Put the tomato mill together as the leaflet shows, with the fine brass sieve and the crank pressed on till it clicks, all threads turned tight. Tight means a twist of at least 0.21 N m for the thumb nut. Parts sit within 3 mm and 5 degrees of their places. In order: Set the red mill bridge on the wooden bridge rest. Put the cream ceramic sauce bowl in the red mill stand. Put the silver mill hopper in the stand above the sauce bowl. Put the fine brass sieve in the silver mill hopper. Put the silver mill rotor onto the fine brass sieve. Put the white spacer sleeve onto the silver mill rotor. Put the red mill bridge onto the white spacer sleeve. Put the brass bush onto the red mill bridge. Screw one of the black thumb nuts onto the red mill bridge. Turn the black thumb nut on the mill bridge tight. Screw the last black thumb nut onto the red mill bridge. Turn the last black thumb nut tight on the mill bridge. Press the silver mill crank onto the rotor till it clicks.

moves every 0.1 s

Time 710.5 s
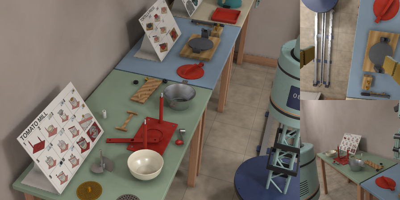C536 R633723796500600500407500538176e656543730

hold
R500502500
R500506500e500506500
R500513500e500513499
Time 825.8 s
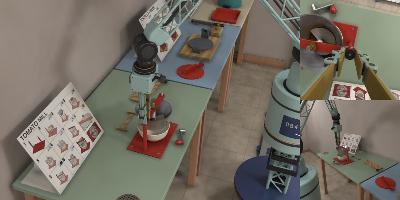C536 R496763587499600501462500408028e580599610

R500500500499541500500
R500500500499541500500
R500500500500541500500
R500500499500541500500
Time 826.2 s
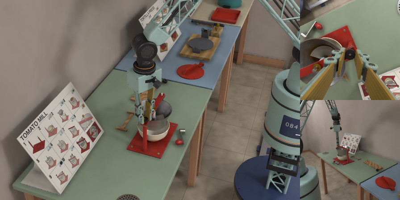C536 R496763587500600501416500446028e580599610

R500500499500541500500
R500500499499540501500
R500500499499540501500
R499500499499541500500
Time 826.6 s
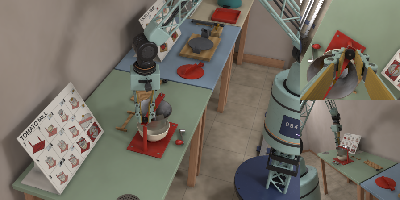C536 R496763587499600500400499503028e580599611

R499500499500541500500
R499500499500541501500
R499500499499541501500
R499500499499541501500
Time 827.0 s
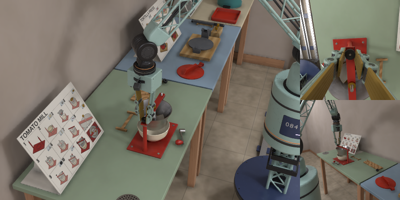C536 R496763587500600501420500560028e580599610

R499500499500541500500
R499500499500541500500
R499500500500541501500
R499500500500541501500
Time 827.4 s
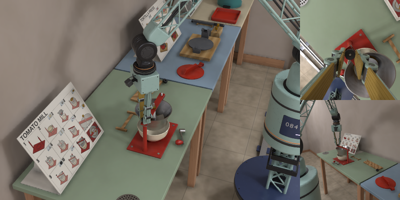C536 R496763587500600501468499595028e580599610

R498500500500541501500
R498500500499541500500
R498500500500540501500
R498500500500540501500
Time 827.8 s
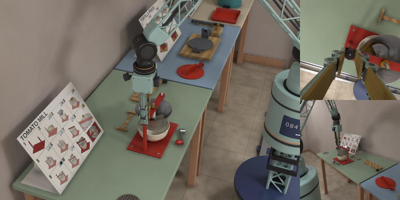C536 R496763587500600500527499596028e580599610

R499500500500541501500
R499500500499541501500
R499500500499541501500
R499500501500541501500
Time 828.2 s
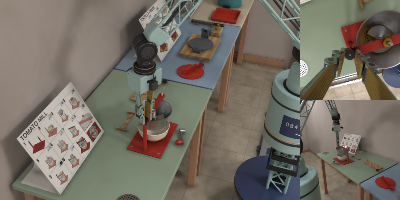C536 R496763587500600500577500564027e580599610

R499500501500541501500
R499500501500541501500
R499500501499541501500
R499500501500541501500
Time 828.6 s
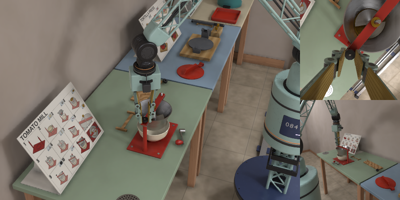C536 R496763587500600500600500508027e580599610

R499500501500541501500
R499500500500541500500
R499500501500541501500
R499500501500541501500
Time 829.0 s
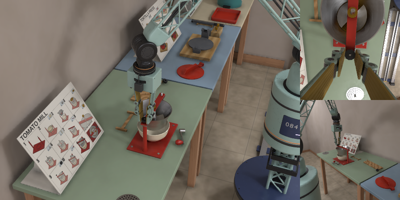C536 R496763587500600500590500456027e580599610

R499500501500540501500
R499500500500535500500
R500500500500521500500
hold
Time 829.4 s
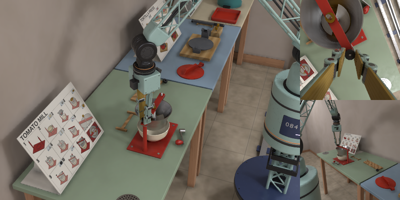C536 R496763587500600500554500416027e580599610

hold
R500500501500500500511
hold
hold
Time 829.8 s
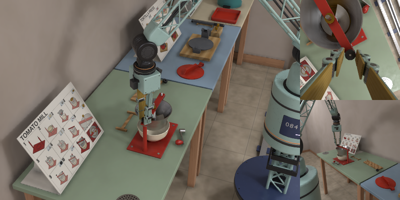C536 R496763587500600500553500415034e580599611

hold
R500500499500499500500
R500500500500488500500
R500500500500472500500
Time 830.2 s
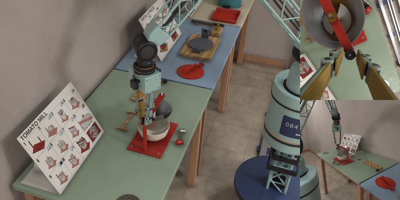C536 R496763587500600500563500422038e580599611

R500500500500461500500
R500500500500459500500
R500500500501459500500
R500500500501459500500
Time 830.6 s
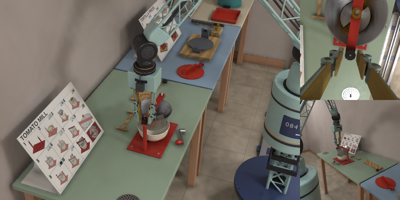C536 R496763587499600501596501472038e580599610

R500500500500459500500
R500500500500459500500
R500500500500459500500
R500500500500459499500
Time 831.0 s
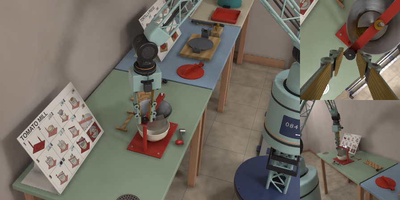C536 R496763587499600500597501525038e580599610

R500500501500459499500
R500500500500460500500
R500500499500460500500
R500500500501459500500
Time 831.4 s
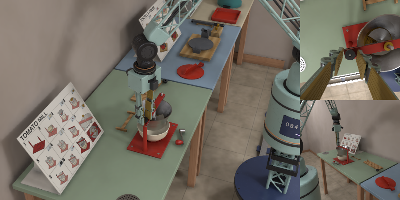C536 R496763587500600500560500580038e580599611

R500500500501459500500
R500500500500459500500
R500500500500459500500
R500500500500459500500
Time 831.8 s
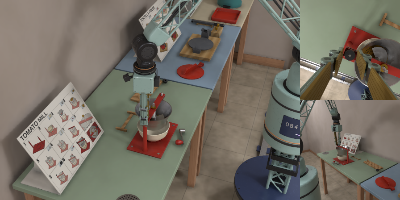C536 R496764587499600500503500600038e580599610

R500500500500459500500
R500500501500460500500
R500501500500460500500
R500500500501459500500
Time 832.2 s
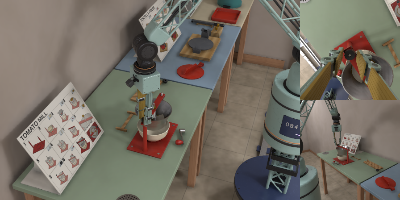C536 R496763587499600500446500584038e580599611

R500500500501459500500
R500500500500459499500
R500499500500459499500
R499500500500459500500
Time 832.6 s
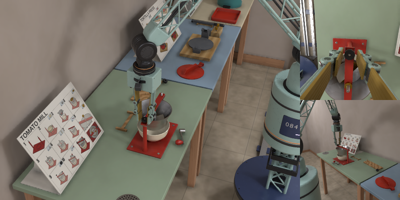C536 R496763587500600500408500538038e580599611

R500500499500460500500
R500500500500460500500
R500501500500459500500
R500500500500459500500
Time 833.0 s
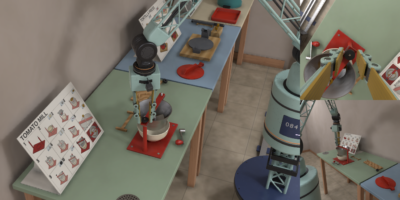C536 R496764587500600500402500479038e580599610

R500500500500459500500
R500500500500459500500
R500500500500459500500
R500500500500460500500
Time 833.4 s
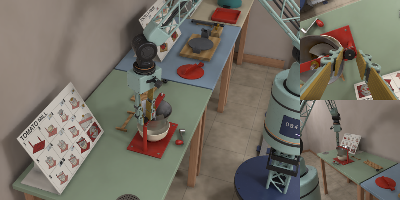C536 R496764587500600500432500427038e580599610

R500500500500459500500
R500500500500459500500
R500500500500459500500
R500500500500461500500
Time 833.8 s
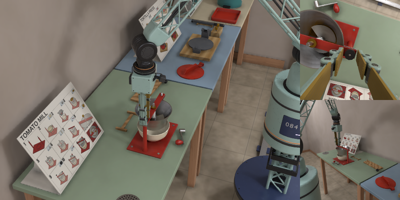C536 R496764587500600500485500401038e580599610

R500500500500475500500
R500500500500490500500
hold
R500500500500501500479
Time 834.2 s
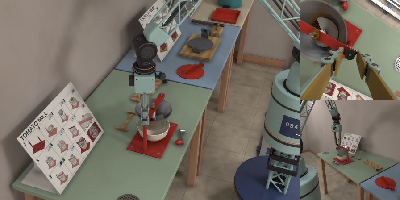C536 R496764587500600500501500400038e580599610

hold
hold
hold
hold
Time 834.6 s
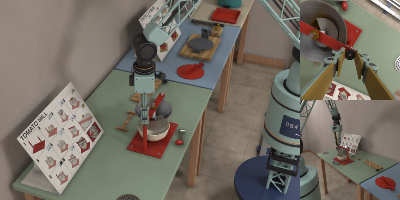C536 R496764587500600500501500400028e580599611

hold
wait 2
R500500500501517500500
R500500500501533500500
R500500500500541500500
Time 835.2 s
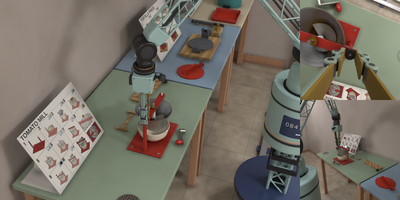C536 R496764587500600500484500401028e579599610

R500500500500541501500
R500500500500541501500
R500500500500541500500
R500500500499541499500
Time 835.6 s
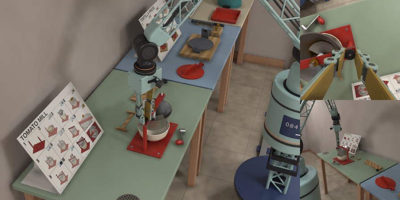C536 R496764587499600501425500433028e580599610

R500500500499541500500
R500500500500541501500
R500500499500541501500
R499500499499540500500
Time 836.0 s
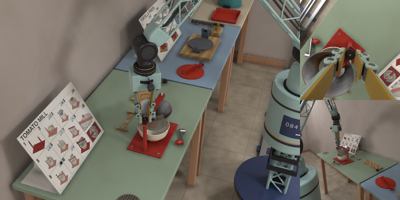C536 R496764587500600501401500488028e580599610

R499500499499541500500
R499500500499541501500
R499500499500541501500
R499500499500541501500
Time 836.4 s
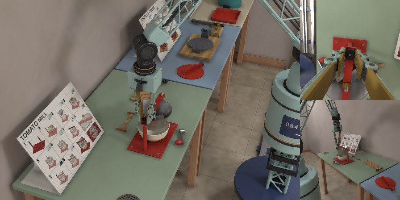C536 R496764587500600500408500539028e580599610

R499500499500541501500
R499500500499541501500
R499500500499541501500
R499500500499541501500
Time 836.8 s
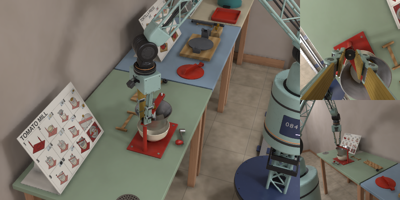C536 R496764587499600500454499589028e580599610

R498500500500541500500
R498500500500541500500
R499500500500541500500
R499500500499541501500
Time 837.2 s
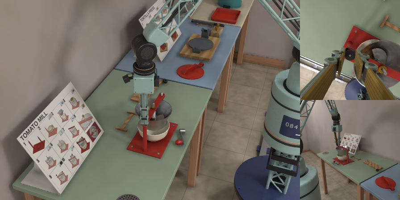C536 R496764587500600501513499599027e579599610

R500499500499540501500
R500499500500540501500
R500499500500541500500
R500499500499541500500
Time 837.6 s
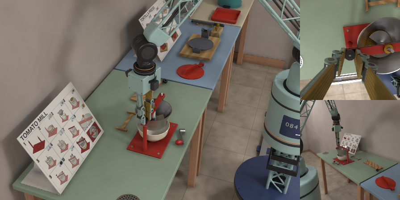C536 R496764587500600501561500579027e580599610

R499499500499541500500
R499499500499541500500
R499500500499541501500
R499500500500541501500
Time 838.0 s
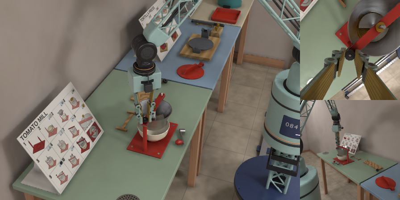C536 R496764587500600501597500523027e579599610

R499500500500541501500
R499500500500541501500
R499500500500541501500
R499500500500541501500
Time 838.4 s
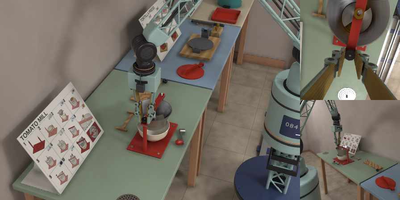C536 R496764587501600501596500471027e579599610

R499500500500541501500
R499499500500541501500
R499499500500536501500
R499499500500521501500
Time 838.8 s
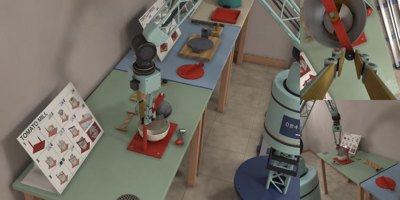C536 R496764587501600500558500419027e579599610

hold
hold
R499499500500500502511
hold
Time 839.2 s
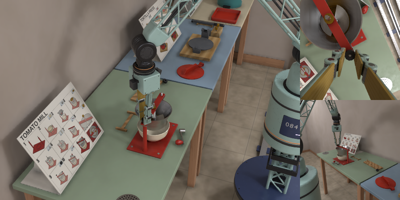C536 R496764587500600500552500415027e579599611

hold
hold
R500501500501499500500
R500501500500487500500
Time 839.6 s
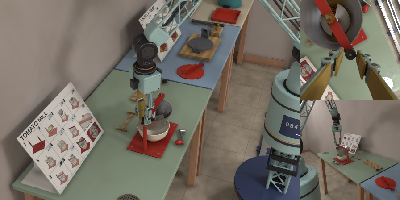C536 R496764587499600500553501415038e580599610

R500501500500471499500
R501500501500460500500
R500500500500457500500
R500499500500458500500
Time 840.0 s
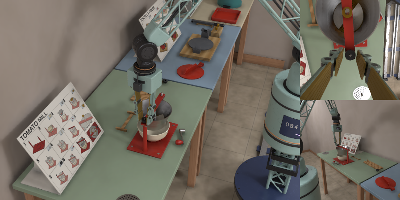C536 R496764587499600500588501452038e580599611

R500500500501458500500
R500500500501458500500
R500500499500458500500
R500500500500458499500
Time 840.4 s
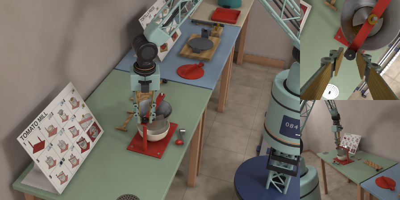C536 R496764587499600500599501512038e580599610

R500500500500458499500
R500500500500459500500
R500500500500458500500
R500500500500458500500
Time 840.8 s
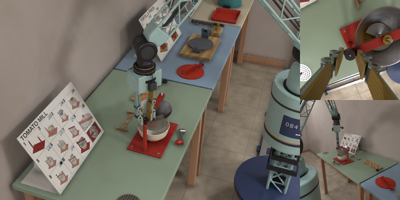C536 R496764587500600500573500568038e580599610

R500500500500458500500
R500500500500458500500
R500500500500458500500
R500501500501458500500
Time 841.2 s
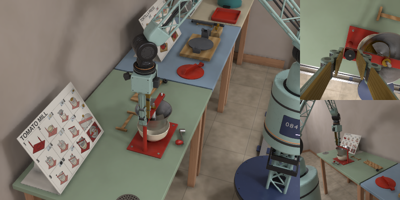C536 R496764587500600500520500598038e580599611

R500500500501458500500
R500500500500458500500
R500500501500458500500
R500500500500458500500
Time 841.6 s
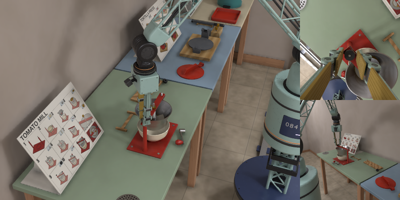C536 R496764587499600500459500591038e580599610

R500500500500458500500
R500500500501458500500
R500500500501458500500
R500500499500458500500
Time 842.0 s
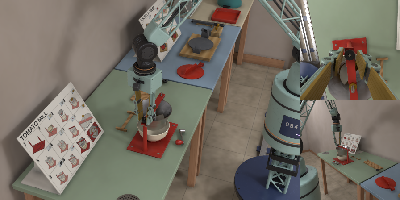C536 R496764587499600501413499550038e580599610

R500500501500458499500
R500500501500459499500
R500500500500458500500
R500500500500458500500
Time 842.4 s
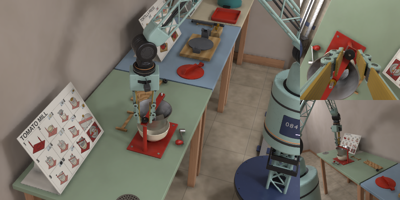C536 R496764587500600500400500498038e579599610

R500500499500458500500
R500500500500458500500
R500500500500458500500
R500500500500458500500
